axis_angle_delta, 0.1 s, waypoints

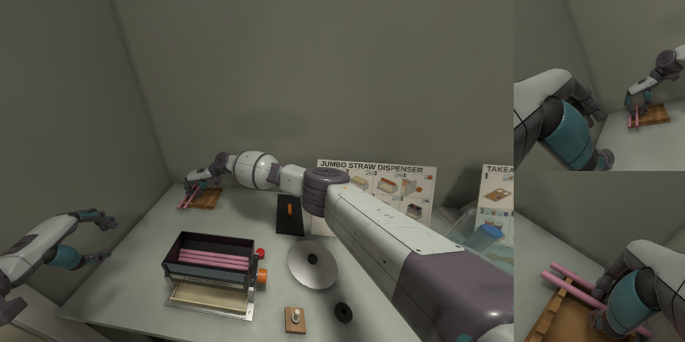R 953 98 32, 12 27 -95, 38 88 30, 17, tips 21 39 153, 30 77 155, 5 77 155. L 598 273 208, 49 -30 -82, -86 1 -51, 46, tips 21 -24 153, 30 -91 155, 6 -91 154. Base. Camera 229 -24 588, 81 -23 -54, -27 -96 0

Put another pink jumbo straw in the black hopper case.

right position: 0.0 0.0 -0.2; gripper: 0.9; thumb: 0.0 0.7 0.0; index: 0.0 -0.2 0.0; middle: 0.0 -0.1 -0.1
left position: 0.0 0.0 0.0; rotation: 0.85 -0.49 0.18 0.1; gripper: 4.8; thumb: 0.0 0.0 0.0; index: 0.0 0.0 0.0; middle: 0.0 0.0 0.0
base: 0.0 0.0 0.0
